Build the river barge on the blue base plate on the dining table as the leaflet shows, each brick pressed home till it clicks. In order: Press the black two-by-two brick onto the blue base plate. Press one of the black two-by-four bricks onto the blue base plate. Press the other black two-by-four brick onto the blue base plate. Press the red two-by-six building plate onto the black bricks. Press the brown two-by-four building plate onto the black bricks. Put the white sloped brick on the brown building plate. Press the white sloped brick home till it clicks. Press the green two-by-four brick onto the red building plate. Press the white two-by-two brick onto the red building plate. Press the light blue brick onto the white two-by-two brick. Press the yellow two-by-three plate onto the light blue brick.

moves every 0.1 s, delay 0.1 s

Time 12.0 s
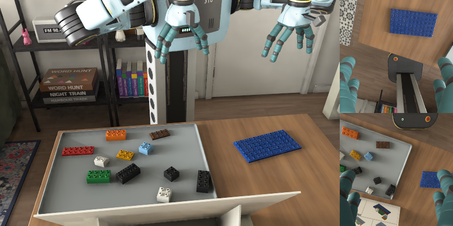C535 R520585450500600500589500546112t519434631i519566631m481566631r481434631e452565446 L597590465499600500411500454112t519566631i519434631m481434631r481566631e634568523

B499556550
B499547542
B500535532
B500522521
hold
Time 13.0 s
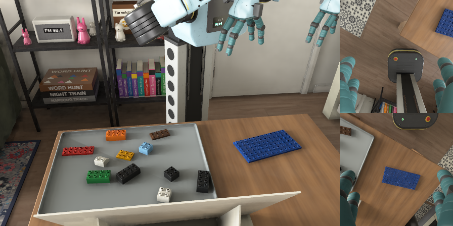C535 R554585462500600500582500558112t519434631i519566631m481566631r481434631e487565448 L627590487499600500418500442112t519566631i519434631m481434631r481566631e656568550

hold
hold
hold
hold
hold
R496504496t500507500i500493500m500493500r500507500e493498502
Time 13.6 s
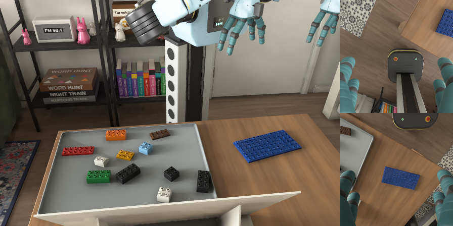C535 R554585462500600500582500558112t519434631i519566631m481566631r481434631e487565448 L627590487499600500418500442112t519566631i519434631m481434631r481566631e656568550

R491509491t500512500i500488500m500488500r500512500e485498504
R486514484500499500500t500511500e475497507
R482519479t500511500i500489500m500489500r500511500e471498509
R478523473500498500500t500511500i500489500m500489500r500511500e468500511
R475526470500498500500t500511500i500489500m500489500r500511500
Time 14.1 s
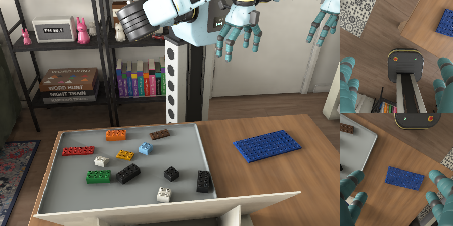C535 R549591455500600501581500559084t519450631i519551632m481551632r481449632e478564451 L627590487499600500418500442112t519566631i519434631m481434631r481566631e656568550

R473528467499498500500t500511500i500489500m500489500r500511500
R472529466499498500500t500511500i500489500m500489500r500511500
R472530465499498500500t500511500i500489500m500489500r500511500
R472530465499498500500t500512500i500489500m500489500r500511500
R472530466499498500500t500505500i500489500m500489500r500511500
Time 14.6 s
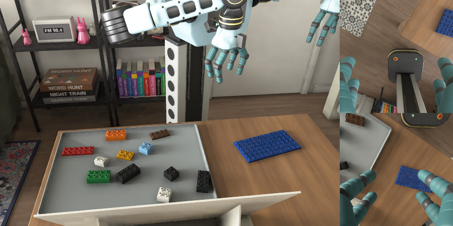C535 R539602442500600501579499561051t519467632i519535632m481535632r481465632e466569455 L627590487499600500418500442112t519566631i519434631m481434631r481566631e656568550

R471530466t500505499i500495499m500495499r500505499
R472530466499498501500
R471530465499498501500t500507498i500493498m500493498r500507498
R472530465t500500501i500499500m500499500r500501500
R472530465499498500500t500504500i500492499m500492499r500508499
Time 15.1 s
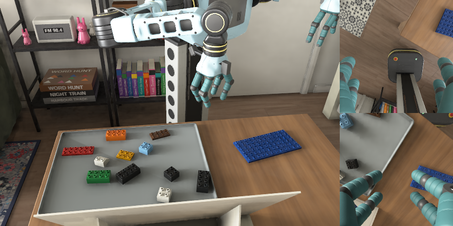C535 R528614428500600501577499563036t519475630i519527630m481527630r481473630e460573459 L627590487499600500418500442112t519566631i519434631m481434631r481566631e656568550

R472530465499498500500t500498501i500501501m500501501r500499501
R472530465499498500500
R472529465499498500500
R472530465499498500500
R472530466499498500500
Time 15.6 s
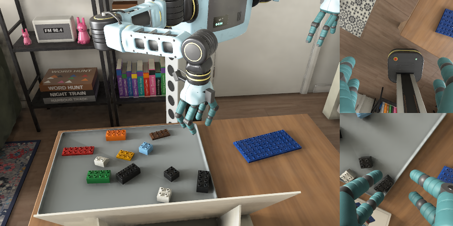C535 R517626414500600501576499565038t519473631i519527631m481527631r481473631e457576461 L627590487499600500418500442112t519566631i519434631m481434631r481566631e656568550

R473530466499498500500
R474529467498498501500
R476528469
R480528475499498501500
R485528481
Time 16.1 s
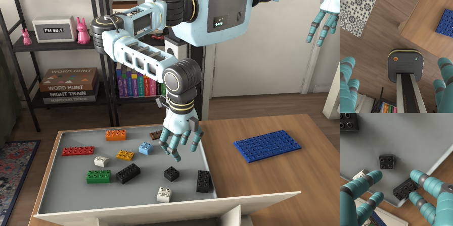C535 R507638401500600501574500567038t519473631i519527631m481527631r481473631e459578460 L627590487499600500418500442112t519566631i519434631m481434631r481566631e656568550

R491525489499499500500
R496522495
R499514499
hold
R500502501
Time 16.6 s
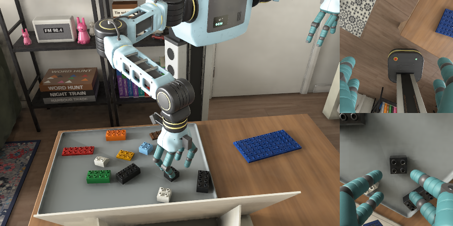C535 R505646398500600500573500568038t519473631i519527631m481527631r481473631e460580459 L627590487499600500418500442112t519566631i519434631m481434631r481566631e656568550

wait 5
R501498502
hold
hold
hold
R501505503500499500500
R502512504
R503520505500498500500
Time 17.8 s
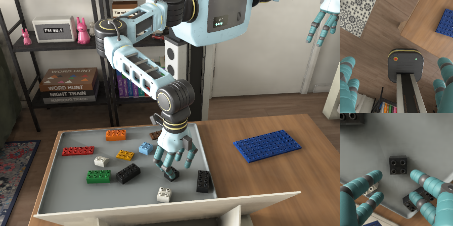C535 R505647398500600500573500568038t519473631i519527631m481527631r481473631e460580459 L627590487499600500418500442112t519566631i519434631m481434631r481566631e656568550

R502523504
R501522503
R500517501t500505500i500494500m500494500r500506500
R500511501i500490500m500490500r500510500
Rt500505500i500495500m500495500r500505500
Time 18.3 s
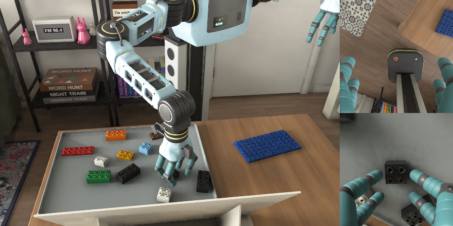C535 R506655399500600500572500569031t519476631i519524631m481524631r481476631e461582459 L627590487499600500418500442112t519566631i519434631m481434631r481566631e656568550

Rt500505500i500494500m500494500r500506500
Rt500503499i500496499m500497499r500503499
Rt500507498i500489497m500490497r500510497
Rt500511496i500483493m500486494r500514494
Ri500482493m500487494r500513494
Rt500512496i500481493m500490496r500510496
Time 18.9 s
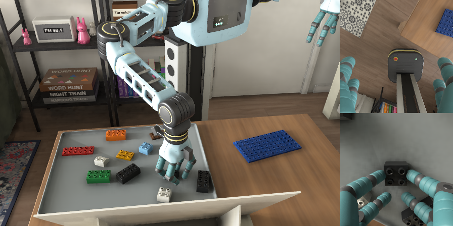C535 R506656399500600500572500569026t519478631i519521631m481510628r481490628e461582459 L627590487499600500418500442112t519566631i519434631m481434631r481566631e656568550

hold
Ri500482494m500497500r500503500
R500498501
R500488502
R502477503499498500500
R512466507499493500500
R525463513500486500500
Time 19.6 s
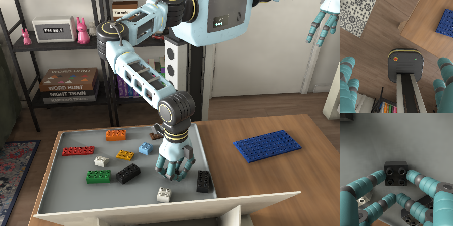C535 R506652399500600500571500570026t519479631i519521631m481507627r481493627e460581459 L627590487499600500418500442112t519566631i519434631m481434631r481566631e656568550

R542472522500480500500e510494492
R555484528500476500500e517497488
R563494533500474500500e523499485
R567499535500473500500e528501483
R568501535500473500500
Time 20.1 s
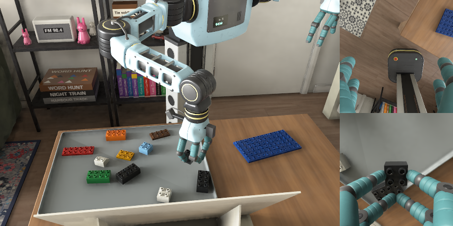C535 R523644408500600499550501587026t519479631i519521631m481507627r481493627e465579456 L627591487499600500418500442112t519566631i519434631m481434631r481566631e656568550

R569502536500473500500
R569501536500473500500
R569501536500473500500
R569501536500473500500
R569502536500473500500
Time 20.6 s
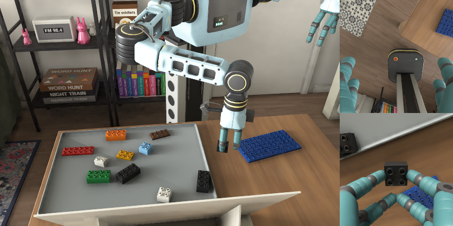C535 R550645421499600499516501599026t519479631i519521631m481507627r481493627e481581449 L627590487500600500418500442112t519566631i519434631m481434631r481566631e656568550

R568502536500473500500
R567502535500474499500e559501493
R561505532500476499500e555503497
R552510527500478499500
R536516519500482499500
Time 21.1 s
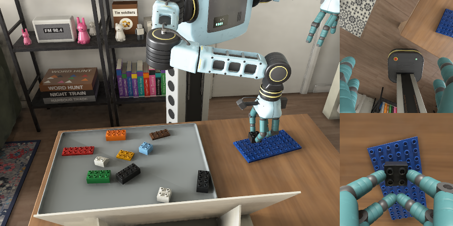C535 R575646434499600499481501598026t519479631i519521631m481507627r481493627e502583446 L627590487499600500418500442112t519566631i519434631m481434631r481566631e656568550

R520520511500487499500
R508516505500492499500
hold
R500503501
hold
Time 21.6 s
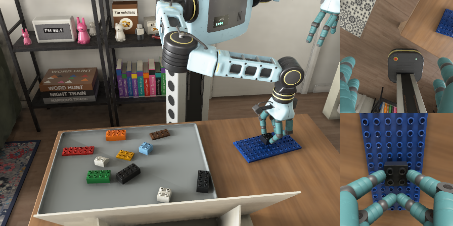C535 R583652437500600499467501594026t519479631i519521631m481507627r481493627e507585447 L627590487499600500418500442112t519566631i519434631m481434631r481566631e656568550

hold
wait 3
R498500501
hold
hold
hold
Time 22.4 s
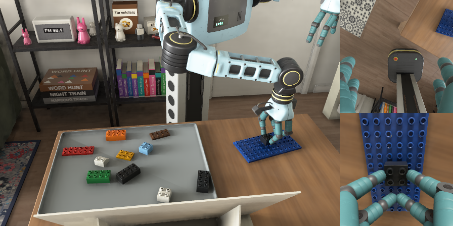C535 R582652438500600499467501594026t519479631i519521631m481507627r481493627e507585447 L627590487499600500418500442112t519566631i519434631m481434631r481566631e656568550

hold
R501501500500500501500
R502502499501500501500
R502503499
R501504500501500501500
R500504501
R500504501
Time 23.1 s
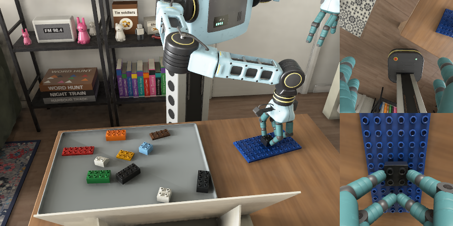C535 R583654437499600500467499594026t519479631i519521631m481507627r481493627e509586447 L627591487499600500418500442112t519566631i519434631m481434631r481566631e656568550

hold
hold
R499501501
hold
hold
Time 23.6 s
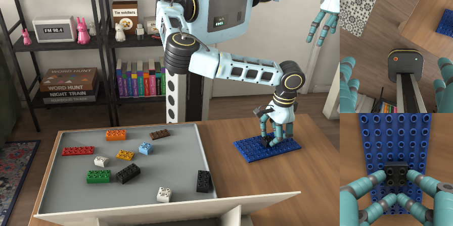C535 R583654437498600500467499594026t519479630i519521631m481507627r481493627e509586447 L627590487499600500418500442112t519566631i519434631m481434631r481566631e656568550

R499503500t500513496i500477491m500494497r500506497
R499506500t500520493i500468484m500485491r500515491
R499508500t500521492i500466483m500483490r500517490
R499509500
hold
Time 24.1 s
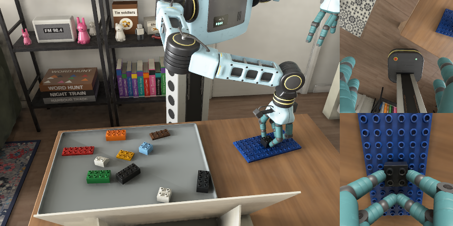C535 R583655437498600500467499594025t519479630i519520631m481505626r481495626e509587448 L627590488499600500418500442112t519566631i519434631m481434631r481566631e656568550

R499506500
R499506500501499499500
hold
hold
hold
R499503500t500516495i500474489m500488494r500512494
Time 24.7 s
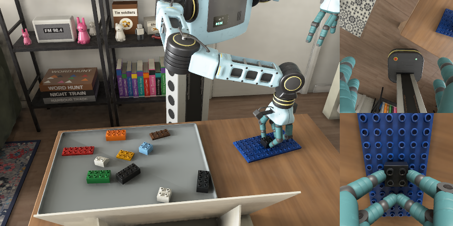C535 R583656437498600501466499594025t519479630i519521631m481505626r481495626e509587448 L627590488499600500418500442112t519566631i519434631m481434631r481566631e656568550

R499500500t500505499i500491497m500496498r500504498
R499499500t500499500i500501500m500501500r500499500
Rt500497500i500503500m500503500r500497500
R499499501t500495500i500504500m500505500r500495500
Rt500489500i500509500m500517503r500483503
Rt500492501m500518504r500482504
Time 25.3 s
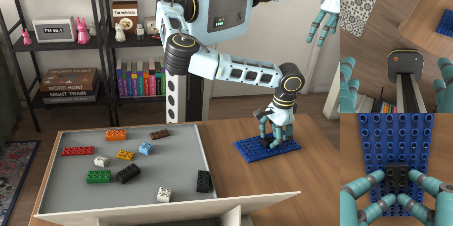C535 R583655437499600501466499594036t519474630i519526631m481512627r481488627e509587447 L627591487499600500418500442112t519566631i519434631m481434631r481566631e656568550

Rt500497500i500504500m500516503r500484503
Rt500501500m500510502r500490502
Ri500499500m500506501r500494501
R499498500
R495490499
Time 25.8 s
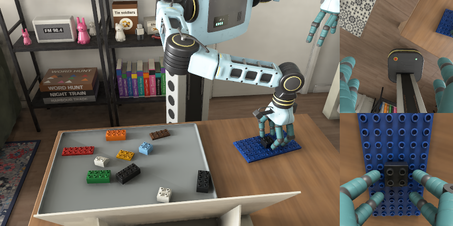C535 R583655437499600501466499594043t519470631i519530631m481528631r481472631e509587447 L627590487499600500418500442112t519566631i519434631m481434631r481566631e656568550

R488481497500498500500
R472478493500496500500
R456480488500495500500
R441484484500494500500
R434487481500494500500
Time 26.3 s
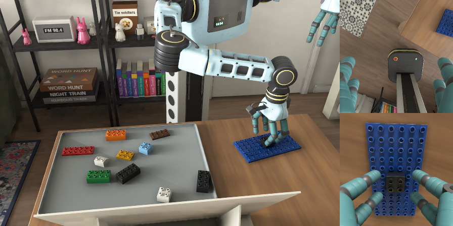C535 R572649434500600501462499592043t519470631i519530631m481529631r481471631e497583447 L627590487499600500418500442112t519566631i519434631m481434631r481566631e656568550

R430488480500493501500
R428488480500493501500
R428488480500493501500
R427488480500493501500
R427488480500493501500
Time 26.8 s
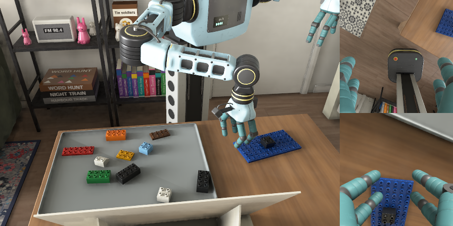C535 R545644425500600500453500588043t519470631i519530631m481529631r481471631e474580452 L627590487499600500418500442112t519566631i519434631m481434631r481566631e656568550

R427488480500493501500
R428488480500493501500
R429488480500493500500
R429488480500493500500
R428488480500494501500
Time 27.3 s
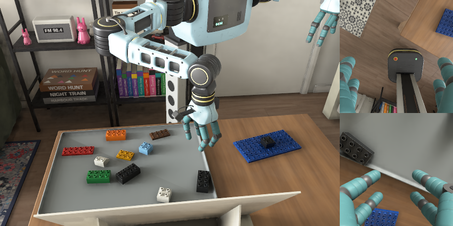C535 R518640417500600500445500584043t519470631i519530631m481529631r481471631e456578462 L627590487499600500418500442112t519566631i519434631m481434631r481566631e656568550

R428487480500494501500
R429487480500493501500
R429487480500493501500
R429488480500493500500
R430493481499493500500
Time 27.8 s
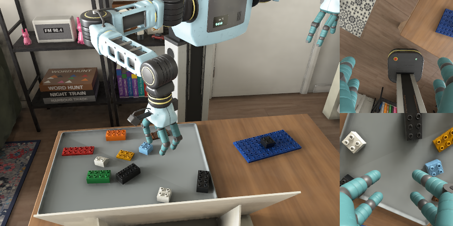C535 R490635408500600501438500578043t519470631i519530631m481529631r481471631e447576471 L627590487499600500418500442112t519566631i519434631m481434631r481566631e656568550

R434500482499493500500
R449517487499494501500
R467532492499495501500
R484539497499495501500
R494537499
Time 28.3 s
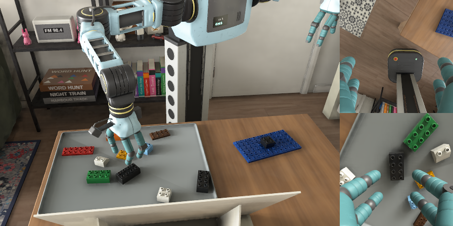C535 R471642403500600500432500573043t519470631i519530631m481529631r481471631e445576474 L627590487499600500418500442112t519566631i519434631m481434631r481566631e656568550

R499524501
R500513501
hold
hold
hold
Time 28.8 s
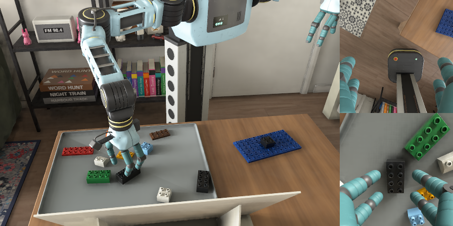C535 R471648403500600500430500572043t519470631i519530631m481529631r481471631e445576473 L627590487499600500418500442112t519566631i519434631m481434631r481566631e656568550

hold
hold
hold
R501498502
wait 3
R501508501
R502516501501500500500
R502521501
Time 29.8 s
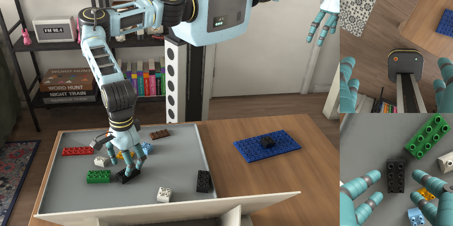C535 R471650403500600500430500572043t519470631i519530631m481529631r481471631e446577473 L627590487499600500418500442112t519566631i519434631m481434631r481566631e656568550

R501520501t500505500i500494500m500494500r500506500
R500514501t500511500i500488500m500488500r500512500
R500508501t500511500i500488500
Rt500502500i500496499m500496499r500504499
Rt500503498i500492497m500492497r500508497
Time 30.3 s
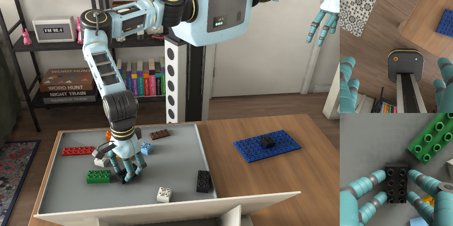C535 R472655403500600501430499572028t519478631i519522632m481522632r481478632e447577472 L627590487499600500418500442112t519566631i519434631m481434631r481566631e656568550

Rt500507497i500486495m500486495r500514495
Rt500509497i500485495m500484495r500516495
Rm500485495r500516495
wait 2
R500490501
R502479502500501500500
R510466504500502500500
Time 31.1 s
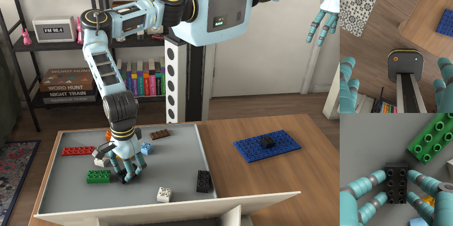C535 R472655403500600501430499572026t519478630i519521630m481521631r481479631e446577472 L627591487499600500418500442112t519566631i519434631m481434631r481566631e656568550

R521461508500504500500
R538468513500506500500
R553480517500507500500
R564490519500508500500
R569496521500508500500
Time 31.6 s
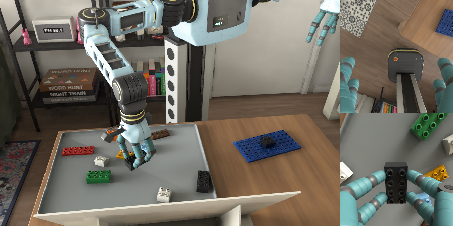C535 R483643406500600500435500576026t519478630i519521630m481521631r481479631e447576472 L627590487499600500418500442112t519566631i519434631m481434631r481566631e656568550

R571497521500508500500
R571498522500508500500
R571498522500508500500
R571498522500508500500
R571498522500509499500e535506471
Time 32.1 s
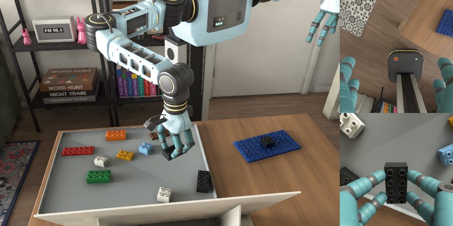C535 R510643414499600500444499583026t519478630i519521630m481521631r481479631e455579463 L627590487500600500418500442112t519566631i519434631m481434631r481566631e656568550

R571498522500509499500
R571497522500508499500
R570498522500508500500
R570498522500508500500
R570498522500508500500
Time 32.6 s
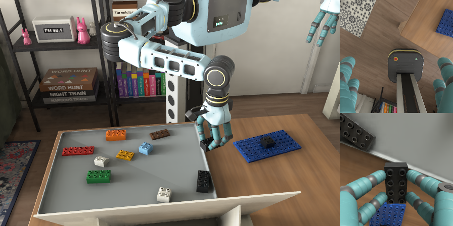C535 R537642422499600500454499589026t519478630i519521630m481521631r481479631e471582453 L627590487500600500418500442112t519566631i519434631m481434631r481566631e656568550

R570499522500508499500
R567502522500508499500
R555512518500507499500
R539523513500506499500
R522528508
